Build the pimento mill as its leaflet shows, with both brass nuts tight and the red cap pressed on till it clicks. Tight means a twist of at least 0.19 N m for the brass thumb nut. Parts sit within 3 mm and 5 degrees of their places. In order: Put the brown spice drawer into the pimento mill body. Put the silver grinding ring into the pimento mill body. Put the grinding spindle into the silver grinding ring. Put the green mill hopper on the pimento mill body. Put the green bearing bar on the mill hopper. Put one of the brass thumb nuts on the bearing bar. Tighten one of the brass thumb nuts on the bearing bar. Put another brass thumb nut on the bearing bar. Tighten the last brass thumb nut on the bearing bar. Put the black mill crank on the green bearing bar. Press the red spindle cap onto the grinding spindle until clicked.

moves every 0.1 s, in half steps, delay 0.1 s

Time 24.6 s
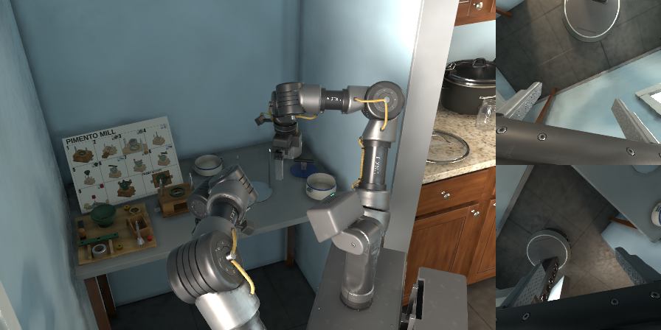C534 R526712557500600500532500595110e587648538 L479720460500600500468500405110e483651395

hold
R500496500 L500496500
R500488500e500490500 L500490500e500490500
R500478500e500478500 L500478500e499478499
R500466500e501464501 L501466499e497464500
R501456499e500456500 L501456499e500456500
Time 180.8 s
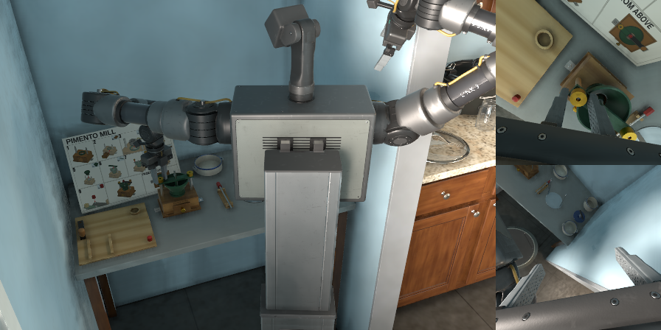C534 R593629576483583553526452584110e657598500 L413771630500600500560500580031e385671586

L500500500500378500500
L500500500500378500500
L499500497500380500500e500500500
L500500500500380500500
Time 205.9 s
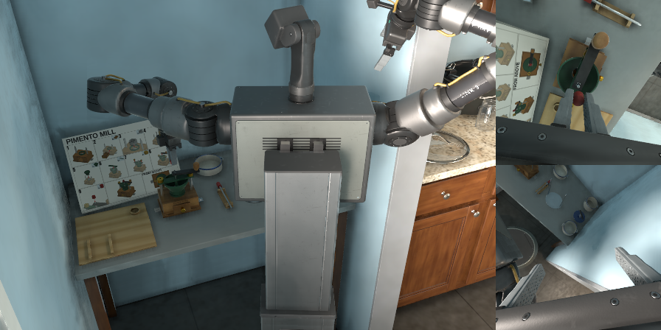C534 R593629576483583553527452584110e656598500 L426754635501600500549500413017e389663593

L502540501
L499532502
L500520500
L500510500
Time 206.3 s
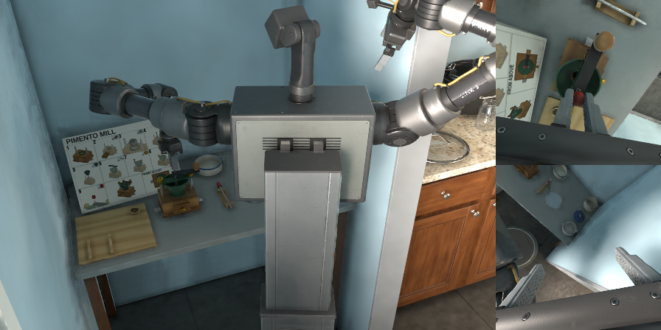C534 R593629576483583553527452584110e656598500 L427761635500600500549500413017e390667595

L503506499
hold
L500504500
L500506500
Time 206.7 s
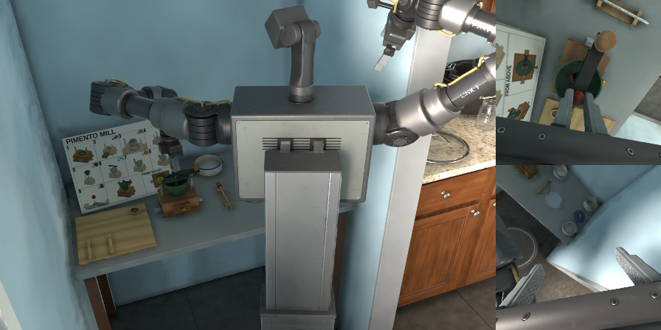C534 R593629576483583553527452584110e656598500 L427763635500600500549500413017e390667595

hold
L500502500
hold
hold
L500504500
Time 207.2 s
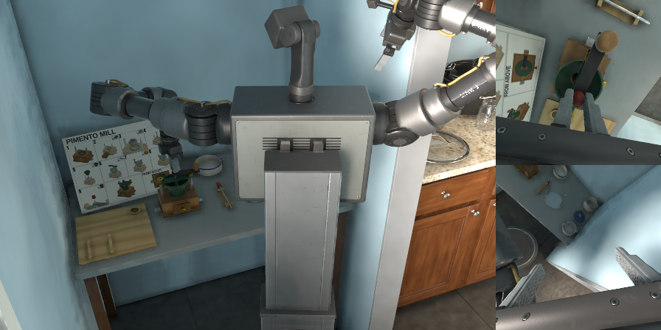C534 R593629576483583553526452584110e656598500 L427763635501600500549500413017e390668595

L500510500
L500512500
L500510500
L500512500
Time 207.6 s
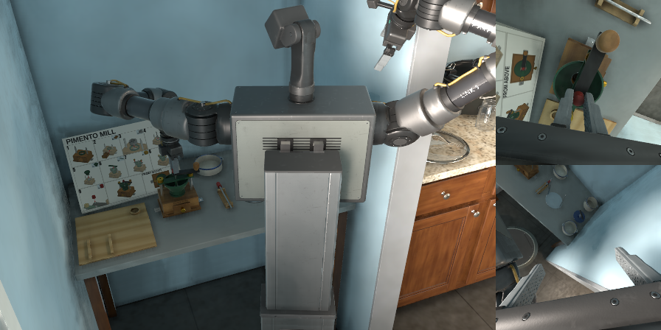C534 R593629576483583553527452584110e656598500 L427764635500600500549500413017e390668595

L500514500
L500516500500500500500
L498518499
hold
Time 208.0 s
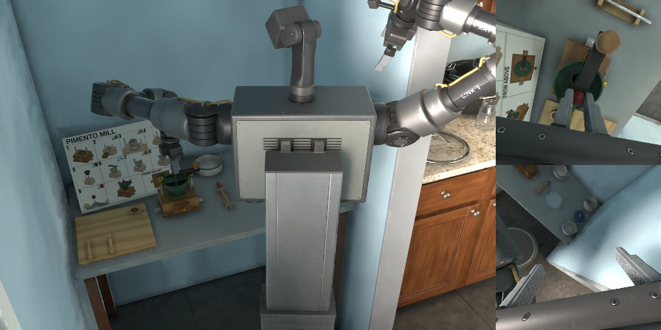C534 R593629576482583553527452584110e657598500 L427765635500600500549500413017e390668596

hold
hold
L498508499
L500500500
L499494502
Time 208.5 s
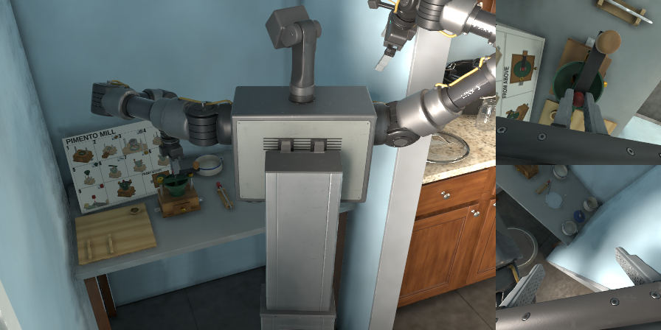C534 R593629576482583553527452584110e657598500 L427765635500600501549501413017e390669595

L500488500
hold
L503492499
hold
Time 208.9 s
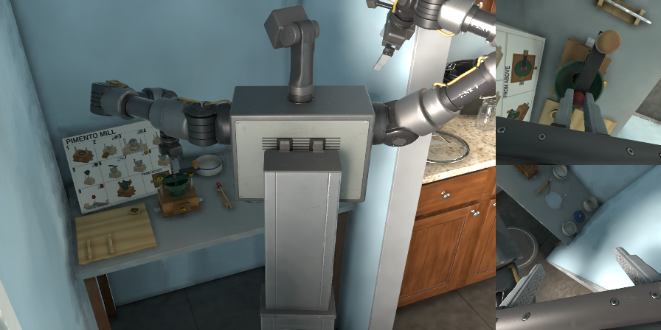C534 R592629576483583553527452584110e656598500 L427764635500600500549500413017e390668595

hold
hold
L498500499501498498500
L496500498502498496500
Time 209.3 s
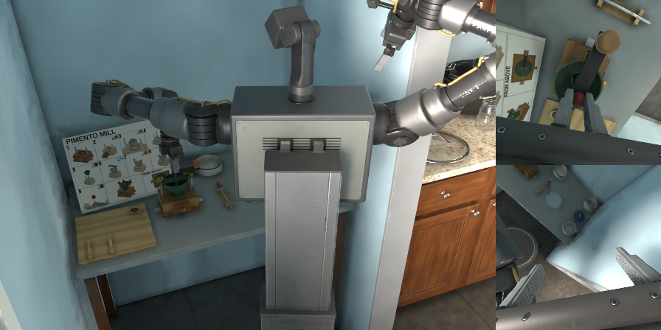C534 R593629576483583553527452584110e656598500 L427764635500600500549500413017e390668595

L497500496502498496500
L499502497
L501504498
L500504500
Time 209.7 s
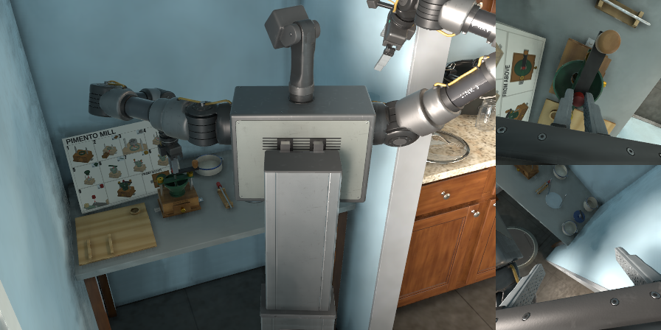C534 R593629576483583553526452584110e656598500 L426764635502600501550500414017e389668594

hold
L500500500500500500517
hold
hold
